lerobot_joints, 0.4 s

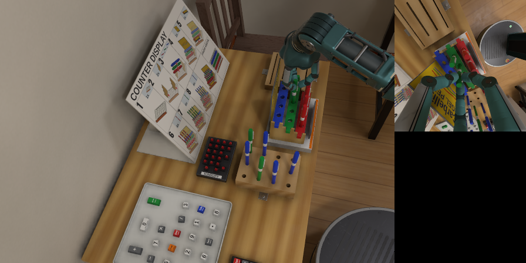R joints 5 13 89 -24 -71 -144, 502 -82 168, -3 -2 -100, -77 64 1, 9, tips 0 -13 152, 10 6 152, -12 7 152. Torso joints 829. Base. Camera 261 578 936, 40 -41 -82, -81 -58 -11
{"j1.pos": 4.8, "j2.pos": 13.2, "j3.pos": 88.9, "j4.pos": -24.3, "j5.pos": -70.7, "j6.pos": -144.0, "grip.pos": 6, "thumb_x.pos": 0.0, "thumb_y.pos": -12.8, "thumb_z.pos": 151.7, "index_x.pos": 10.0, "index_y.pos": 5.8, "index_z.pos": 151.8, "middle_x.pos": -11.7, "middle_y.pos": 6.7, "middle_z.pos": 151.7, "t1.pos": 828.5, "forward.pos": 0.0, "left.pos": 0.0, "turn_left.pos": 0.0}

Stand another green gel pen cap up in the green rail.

{"j1.pos": 4.7, "j2.pos": 13.3, "j3.pos": 87.4, "j4.pos": -24.8, "j5.pos": -69.6, "j6.pos": -143.1, "grip.pos": 0, "thumb_x.pos": 0.0, "thumb_y.pos": -10.6, "thumb_z.pos": 150.4, "index_x.pos": 8.3, "index_y.pos": 4.4, "index_z.pos": 150.6, "middle_x.pos": -9.3, "middle_y.pos": 3.8, "middle_z.pos": 149.7, "t1.pos": 828.5, "forward.pos": 0.0, "left.pos": 0.0, "turn_left.pos": 0.0}
